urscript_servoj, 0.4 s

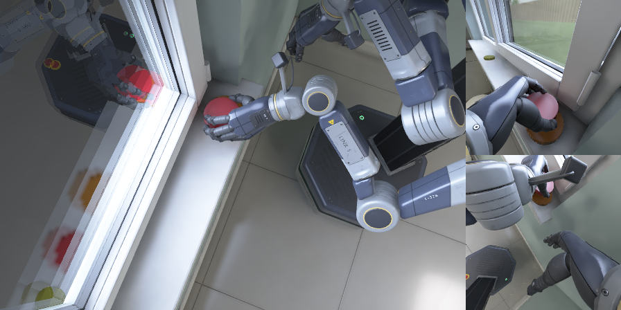R joints -59 98 50 121 -110 -111 -48, 307 -199 122, -40 14 -91, 85 -31 -42, 96, tips 15 -12 123, 21 106 124, 4 106 125, -13 107 122, -28 104 102. L joints -14 58 -50 83 0 -79 98, 565 -179 61, 36 -59 -72, -92 -36 -16, 71, tips 18 -6 125, 21 -85 126, 4 -100 125, -13 -98 121, -28 -90 109. Torso joints 555. Camera 680 142 970, -10 -23 -97, -92 40 0
servoj([-1.0304, 1.7132, 0.8720, 2.1086, -1.9254, -1.9306, -0.8443]) # right
rq_move(0) # right
set_thumb([0.015, -0.012, 0.123]) # right
set_index([0.021, 0.106, 0.124]) # right
set_middle([0.004, 0.106, 0.125]) # right
set_ring([-0.013, 0.107, 0.122]) # right
set_little([-0.028, 0.104, 0.102]) # right
servoj([-0.2428, 1.0184, -0.8697, 1.4521, -0.0084, -1.3778, 1.7169]) # left
rq_move(67) # left
set_thumb([0.018, -0.006, 0.125]) # left
set_index([0.021, -0.085, 0.126]) # left
set_middle([0.004, -0.100, 0.125]) # left
set_ring([-0.013, -0.098, 0.121]) # left
set_little([-0.028, -0.090, 0.109]) # left
set_torso([0.555])

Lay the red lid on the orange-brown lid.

servoj([-0.2715, 0.9679, -0.8935, 1.4492, -0.0559, -1.3506, 1.7533]) # left
rq_move(106) # left
set_thumb([0.017, -0.022, 0.124]) # left
set_index([0.021, -0.084, 0.126]) # left
set_middle([0.004, -0.089, 0.125]) # left
set_ring([-0.012, -0.095, 0.121]) # left
